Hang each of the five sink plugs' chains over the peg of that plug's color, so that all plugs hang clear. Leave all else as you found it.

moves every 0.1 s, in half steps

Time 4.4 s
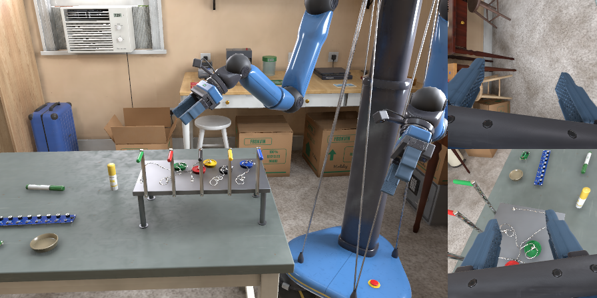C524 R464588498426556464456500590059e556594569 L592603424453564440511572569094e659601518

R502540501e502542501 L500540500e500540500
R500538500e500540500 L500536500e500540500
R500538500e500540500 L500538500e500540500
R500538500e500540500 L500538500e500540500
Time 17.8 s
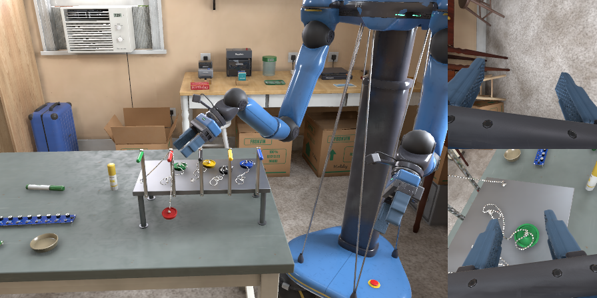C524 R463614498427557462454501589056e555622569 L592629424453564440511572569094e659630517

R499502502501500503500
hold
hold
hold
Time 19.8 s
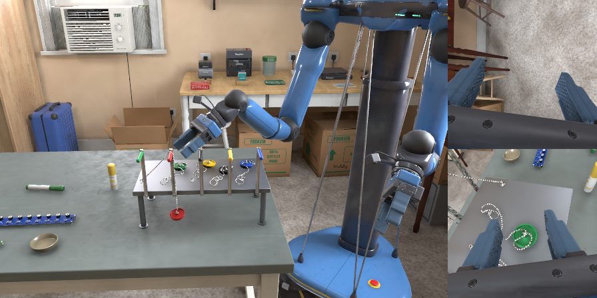C524 R463614499426556462454500589056e555622569 L592629424453564440511572569094e659630517

hold
hold
hold
hold
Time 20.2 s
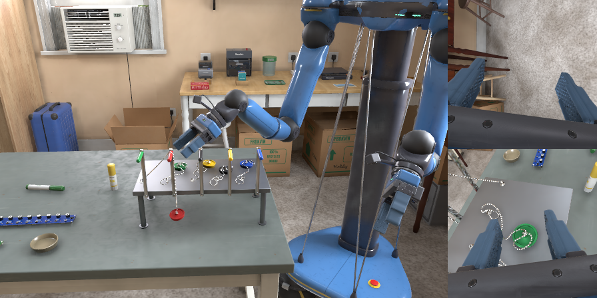C524 R463614499426556462454500589056e555622569 L592629424453564440511572569094e659630517

hold
hold
hold
hold
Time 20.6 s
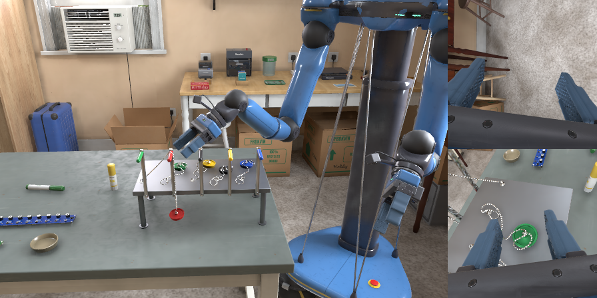C524 R463614499426556462454500589056e555622569 L592629424453564440511572569094e659630517

hold
hold
hold
hold
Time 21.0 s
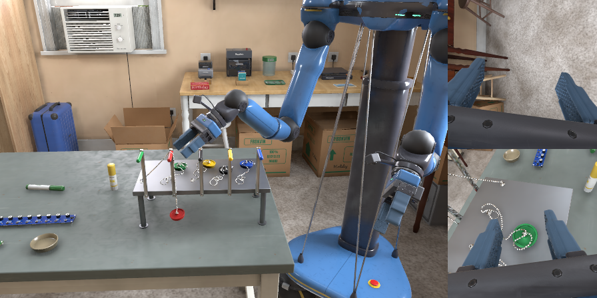C524 R463614499426556462454500589056e555622569 L592629424453564440511572569094e659630517

hold
hold
R498508499
R497520498
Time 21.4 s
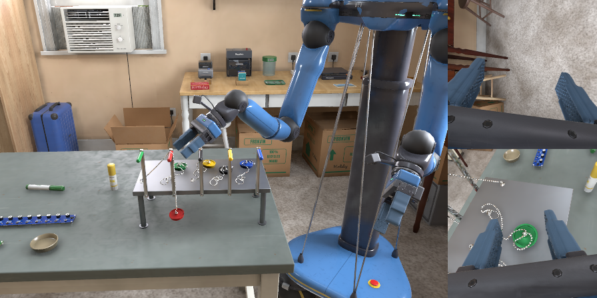C524 R463615498426556462454500589056e555623569 L592629424453564440511572569094e659630517

R493532496500498500500
R491540496
R492536497500498500500
R495526497
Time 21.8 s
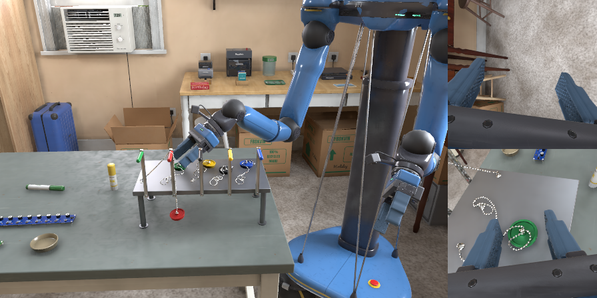C524 R461622498427556461453500588056e556623571 L592629424453564440511572569094e659630517

hold
R500502500
hold
R500500500500500500481
hold
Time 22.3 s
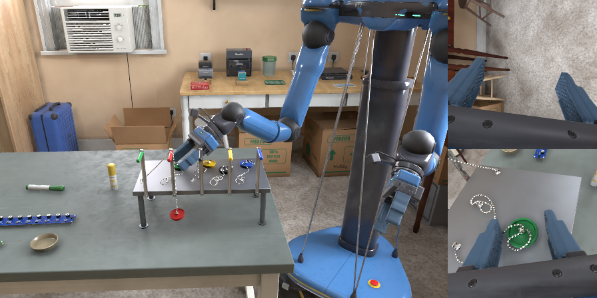C524 R461624497427556461453500588056e556624571 L592629424453564440511572569094e659630517

hold
hold
hold
hold
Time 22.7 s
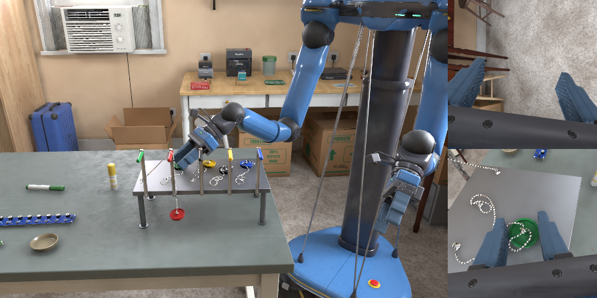C524 R461624497427556461453500588040e556624571 L592629424453564440511572569094e659630517

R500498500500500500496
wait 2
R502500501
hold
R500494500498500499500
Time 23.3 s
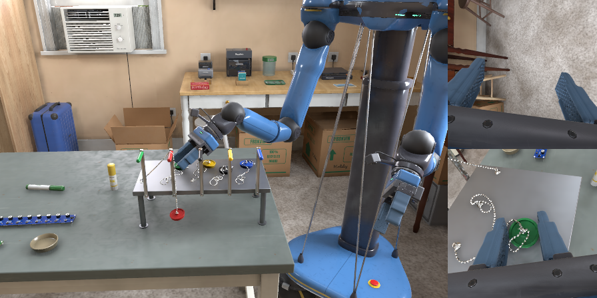C524 R461624497427556461453500588039e556624571 L592629424453564440511572569094e659630517

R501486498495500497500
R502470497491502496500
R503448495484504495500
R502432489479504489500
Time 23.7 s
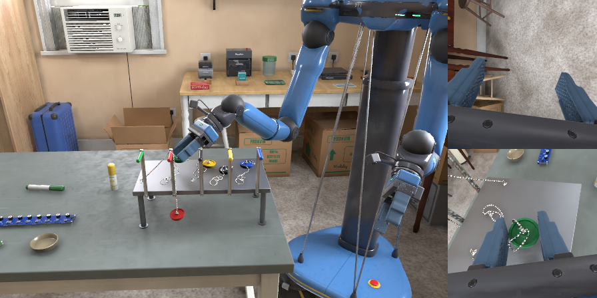C524 R461616496428555457455510589040e555623570 L592629424453564440511572569094e659630517

R497426479475504486500
R494432472474506485500
R495446471473510483504
R493456470473512483500
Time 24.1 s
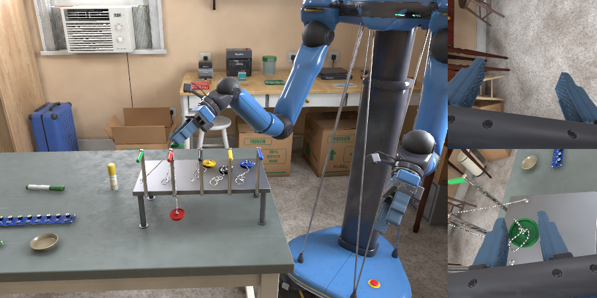C524 R460602490432554451463533587040e548618564 L592629424453564440511572569094e659630517

R491456466473510483506
R489454462473510483500
R488454459473512483500
R489456457473512483500
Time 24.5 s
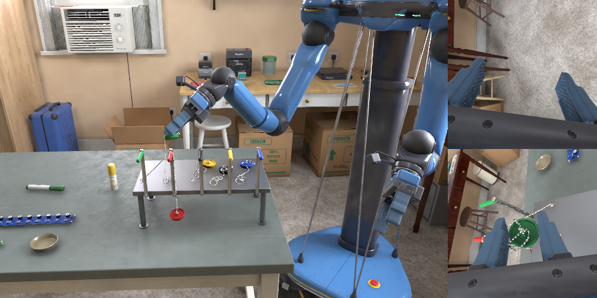C524 R458592482435553445476554581039e542612558 L592629424453564440511572569094e659630517

R489458457473510483500
R489464457473510483500
R491472459473510483500
R491478459473510483500
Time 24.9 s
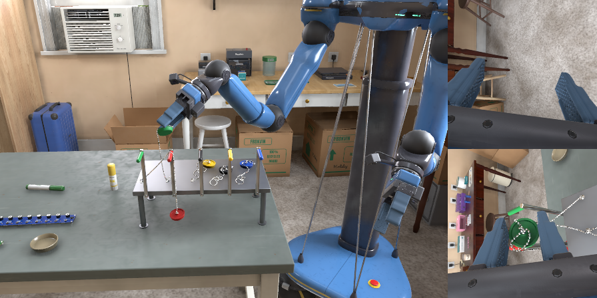C524 R456586473437550441489570571039e538606552 L592629424453564440511572569094e659630517

R492484457474510481500
R493490455475508479500
R493496455476506478500
R493498455476508478500
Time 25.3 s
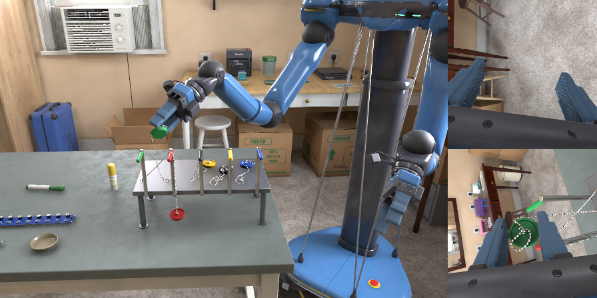C524 R454584463441548435506582556039e535601548 L592629424453564440511572569094e659630517

R495502456476508478500
R496504459477508480500
R495504463479506481500
R497504472483504486500
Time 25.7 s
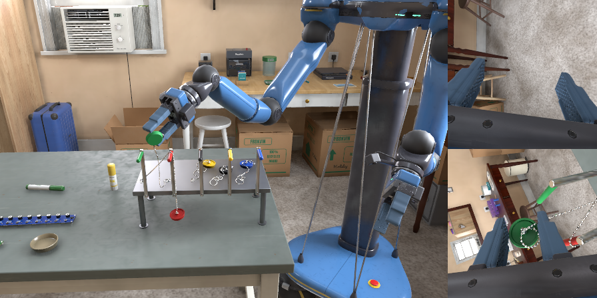C524 R452585453445546430524589539039e533597545 L592629424453564440511572569094e659630517

R499502483489504491500
R501500491494502494500
R500498496
hold
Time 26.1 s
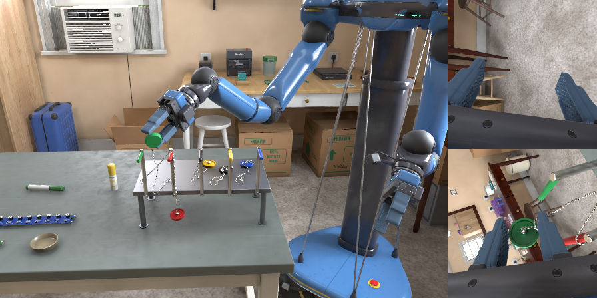C524 R452585451446545429528589536039e533596544 L592629424453564440511572569094e659630517

hold
hold
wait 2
R492500495
R480502490
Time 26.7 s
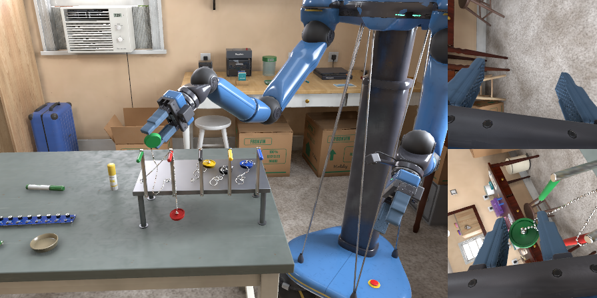C524 R452585451446545429527589536039e533595544 L592629424453564440511572569094e659630517

R463504483
R445506481
R435504486
R431504496
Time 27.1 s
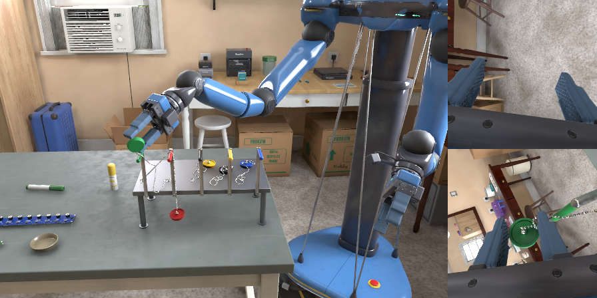C524 R441587447446545429528589536039e526587542 L592629424453564440511572569094e659630517

R440506501
R455510504500498500500
R471524508499492502500
R485540512499484502500
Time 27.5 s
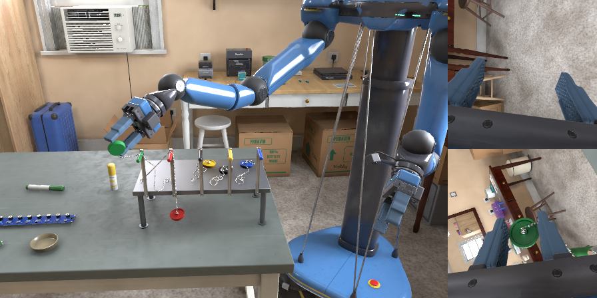C524 R430590448448545427526589536039e520578542 L592629424453564440511572569094e659630517

R494564520500478500500
R498578525500474500500
R499578521500478500500
R497570515500484500500
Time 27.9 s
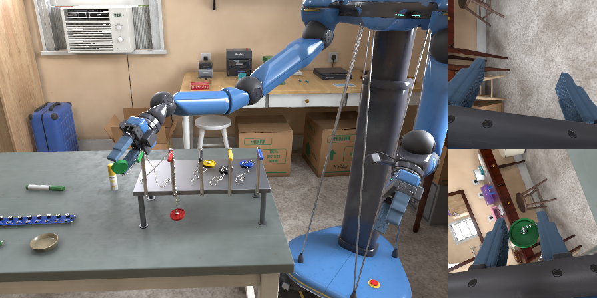C524 R429605452461545420520590540039e517579547 L592629424453564440511572569094e659630517

R502564508
R503560507
R501546503
R499530502
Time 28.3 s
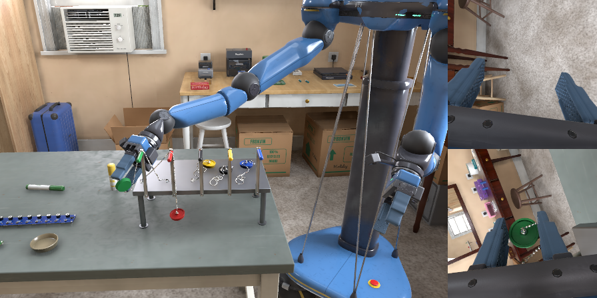C524 R429618453463545418518590541039e514575547 L592629424453564440511572569094e659630517

hold
R502502501
hold
hold
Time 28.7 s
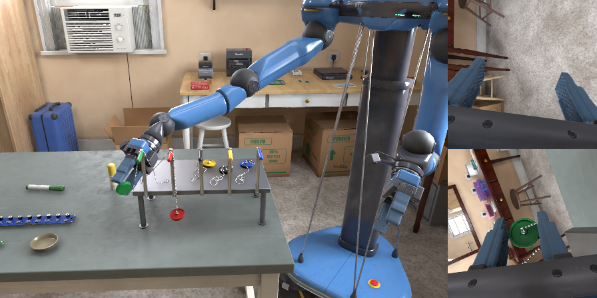C524 R429620453463545419518589541039e514573547 L592629424453564440511572569094e659630517

R500500500
R500500500500500500510
R500498500500500500509
hold
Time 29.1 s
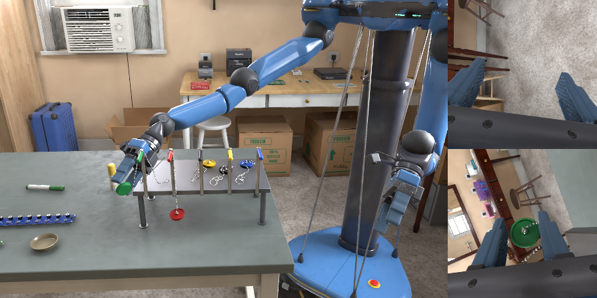C524 R429620453463545419518589541049e513572546 L592629424453564440511572569094e659630517

hold
hold
R501496503500498500500
R505488510
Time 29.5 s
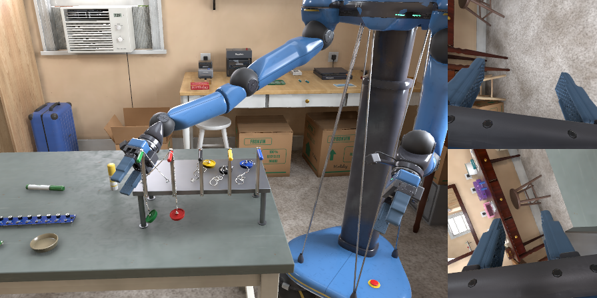C524 R430620453464545418518589541048e513573547 L592629424453564440511572569094e659630517

R511478524
R517470537
R519462544
R524454551
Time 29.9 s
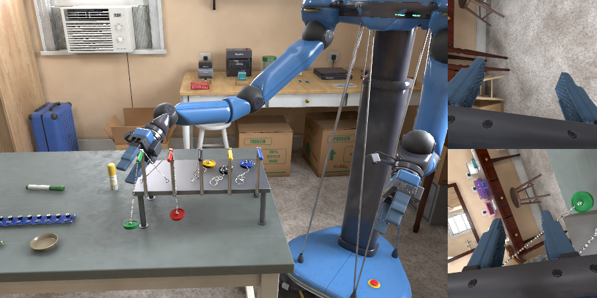C524 R433614460464545418518589541048e520590554 L592629424453564440511572569094e659630517

R528450556
R533460548504498505500
R538474534509496508503
R544486524515494514500
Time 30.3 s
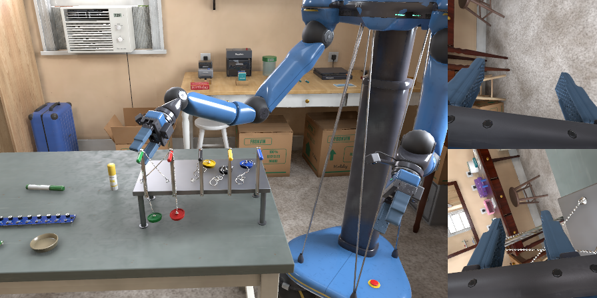C524 R439606470463546419516589543048e526601560 L592629424453564440511572569094e659630517

R549494520520492520500
R555498519523490524500
R557496518524490525500
R557498518525490524500
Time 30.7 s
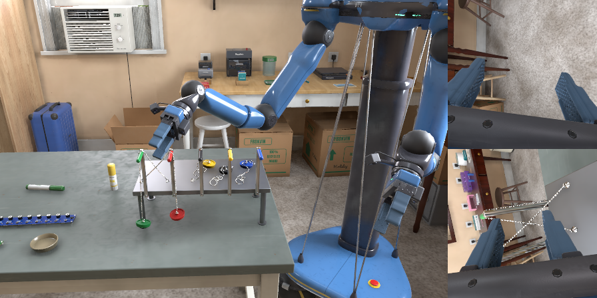C524 R451604476459553425497581559051e533608561 L592629424453564440511572569094e659630517

R558498516524490522504
R557498518524490522500
R557498518525490524500
R556500517525490524500
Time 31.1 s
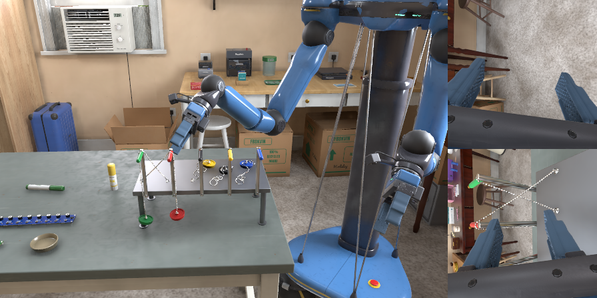C524 R464603480454558433480567571055e542614562 L592629424453564440511572569094e659630517

R554502516524490522503
R552504515524488522500
R551508517525490524500
R553514518525490524500
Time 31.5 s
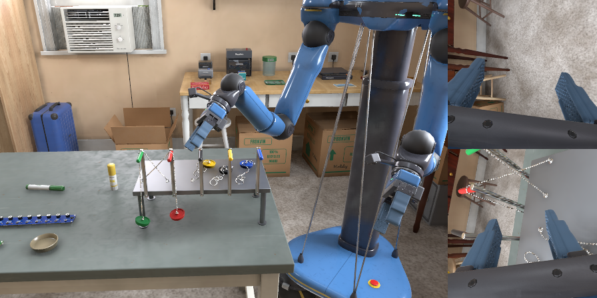C524 R475604484448561440464548580058e550618564 L592629424453564440511572569094e659630517

R555516519524490522500
R553518518524490522500
R548522517524492522500
R546522518523492524500
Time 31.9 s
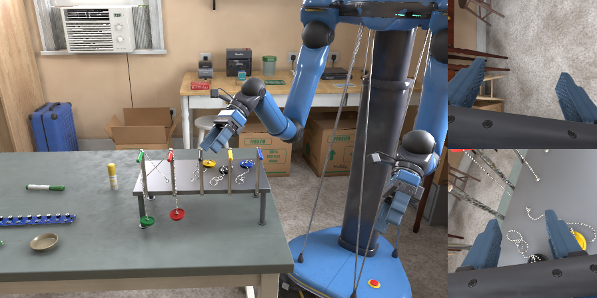C524 R487608488441562447452526584058e559623567 L592629424453564440511572569094e659630517

R544522517521490523500
R541520514520492520500
R535518513518494516500
R523512508512496510500
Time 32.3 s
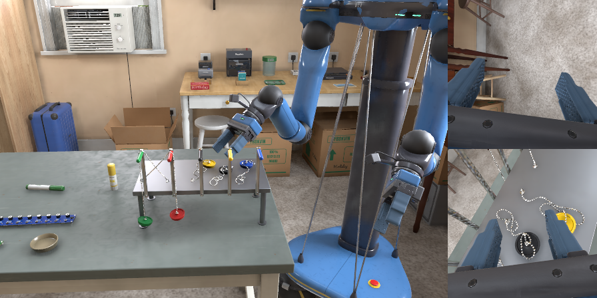C524 R496613492435559453444505583058e568627573 L592629424453564440511572569094e659630517

R514508504507498507500
hold
hold
hold
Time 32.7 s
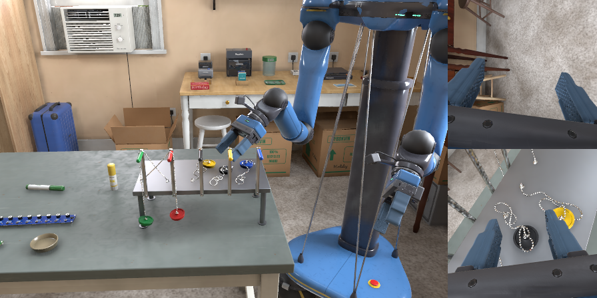C524 R498614492433559454443500582058e569627574 L592629424453564440511572569094e659630517

hold
hold
hold
hold
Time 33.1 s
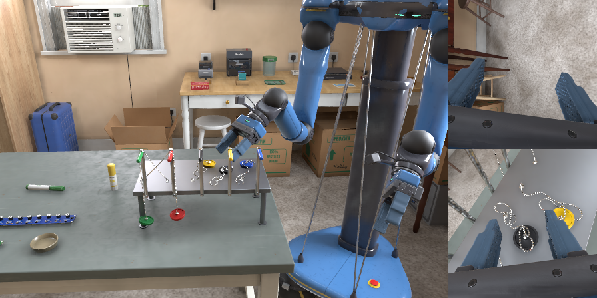C524 R497614492434559454443500582058e569627574 L592629424453564440511572569094e659630517

hold
hold
hold
hold
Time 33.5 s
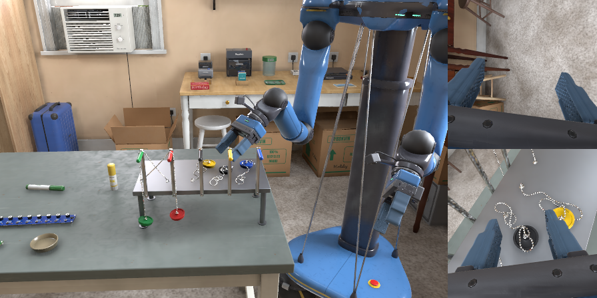C524 R497614492434559454443500582058e569627574 L592629424453564440511572569094e659630517

hold
hold
hold
R500508500
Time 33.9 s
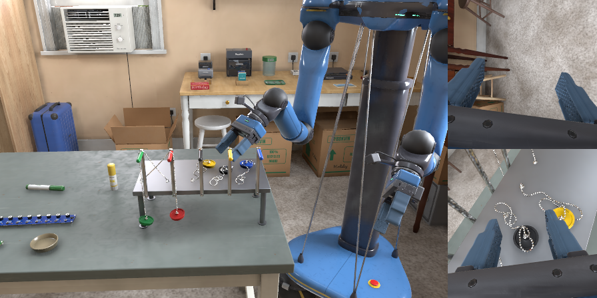C524 R497614492434559454443500582058e569627574 L592629424453564440511572569094e659630517

R497520498
R493534496
R492542495500498500500
R493536496
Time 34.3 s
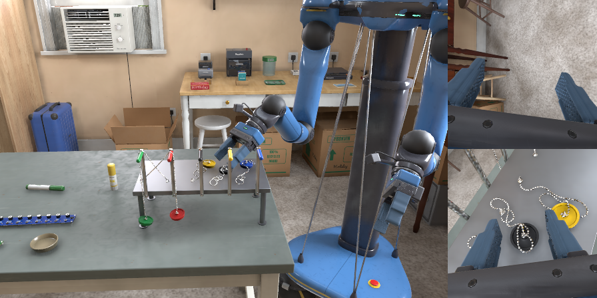C524 R496621491434559454443500582058e570628576 L592629424453564440511572569094e659630517

R495524497
R498512499
hold
hold
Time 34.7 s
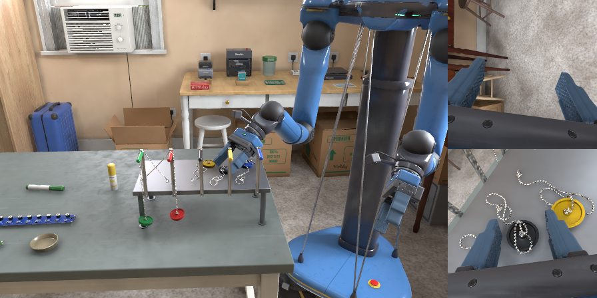C524 R496624491434559453443500582058e571628578 L592629424453564440511572569094e659630517

R500498500500500500479
hold
hold
hold
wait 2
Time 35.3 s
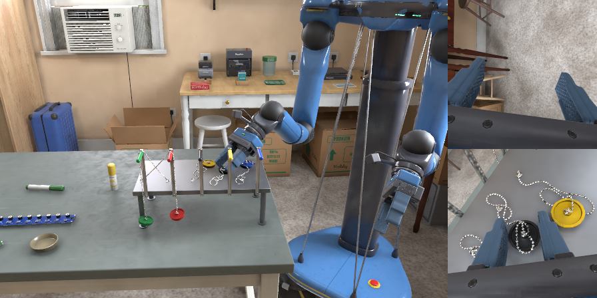C524 R496624491434559453443500582041e571628578 L592629424453564440511572569094e659630517

hold
hold
R500500500500500500496
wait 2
R502490501498500499500
R503476499493500496500
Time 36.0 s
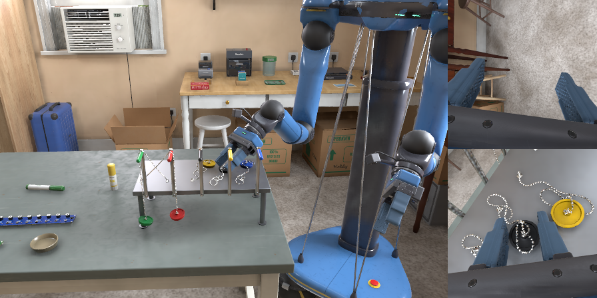C524 R496623491434559453443502582039e571628577 L592629424453564440511572569094e659630517

R504452498485500493500
R506434494480500490500
R503426488476500485500
R500424481476500482500
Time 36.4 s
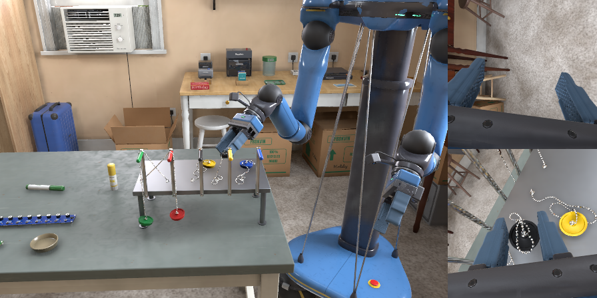C524 R497608489440557444444520580039e567627574 L592629424453564440511572569094e659630517

R497436479476500478500
R495450478479500474500
R493452474478500471500
R490450472478500471500
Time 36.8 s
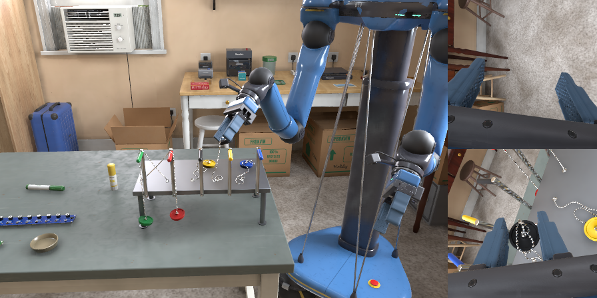C524 R495597483451557434450544575039e559622566 L592629424453564440511572569094e659630517

R489450469479500474500
R490454467479500474500
R491460466480500473500
R494468465478500471500
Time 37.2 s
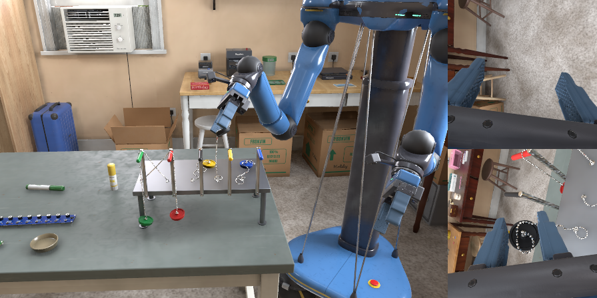C524 R493588477461556426460562568039e550617559 L592629424453564440511572569094e659630517

R493474462482500469500
R491480459486500470500
R493488455489500469500
R494494453490498467500
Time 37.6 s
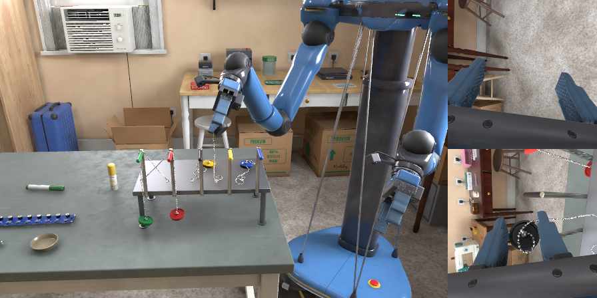C524 R492584466476555420479578559039e544611554 L592629424453564440511572569094e659630517

R494498453488498466500
R496502455490500467500
R497504457491500470500
R497504465492500476500
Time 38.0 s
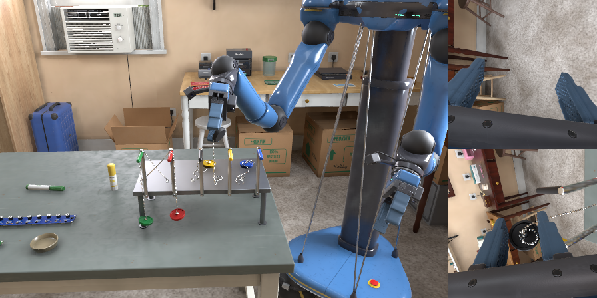C524 R491585456490553416498585553039e539606551 L592629424453564440511572569094e659630517

R497504475495500482500
R500502486497500491500
R500500496498500496500
hold
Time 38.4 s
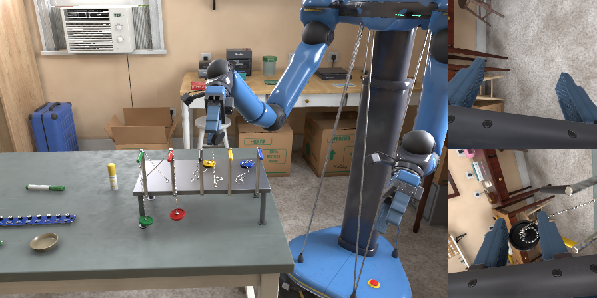C524 R490585454493551415504586551039e538604550 L592629424453564440511572569094e659630517

hold
R500500500
R498500499
R491500499
R481500500
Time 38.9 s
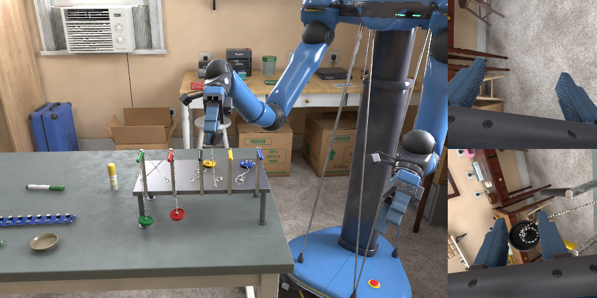C524 R489585453493552415504586551039e537604549 L592629424453564440511572569094e659630517

R463502498
R446504496
R436504496
R437506498500500500500
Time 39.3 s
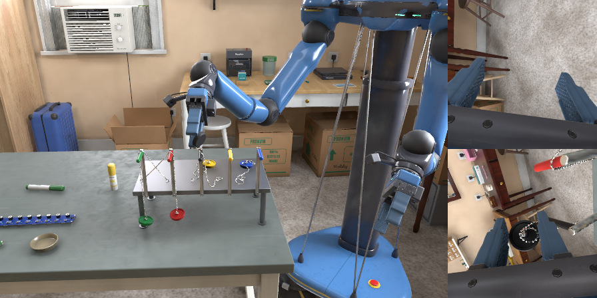C524 R477586452493552415504586551039e532599549 L592629424453564440511572569094e659630517

R449512498
R465520499500500500500
R480534501500498500500
R492552505500496500500
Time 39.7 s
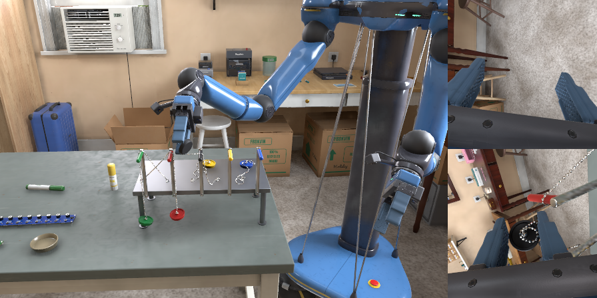C524 R470593452495552415503586552039e528596549 L592629424453564440511572569094e659630517

R498570506500496500500
R498580506499496502500
R500578504500496500500
R501568506
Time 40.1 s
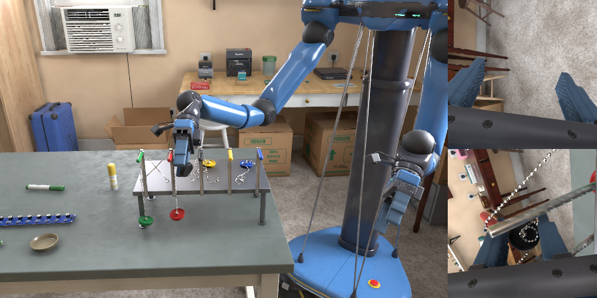C524 R470609453497552414502586551039e530601553 L592629424453564440511572569094e659630517

R501562506
R501556503
R501542503
R499528502
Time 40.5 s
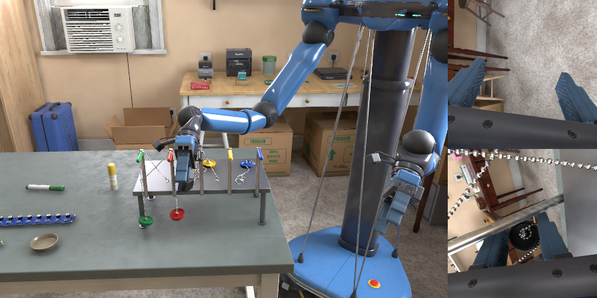C524 R470620454497552414502586551039e532603555 L592629424453564440511572569094e659630517

hold
R500504500
hold
hold
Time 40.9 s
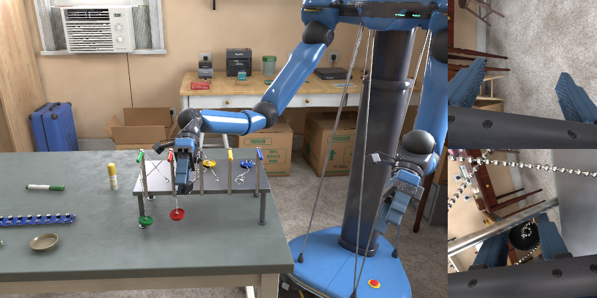C524 R470621454497552414502586552039e532604555 L592629424453564440511572569094e659630517

hold
hold
R500498500500500500510
R500498500500500500509
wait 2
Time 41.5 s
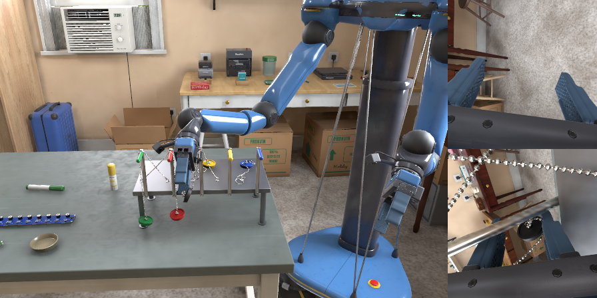C524 R470621454497552414502586552048e532604555 L592629424453564440511572569094e659630517

hold
hold
R501498503
R502490511
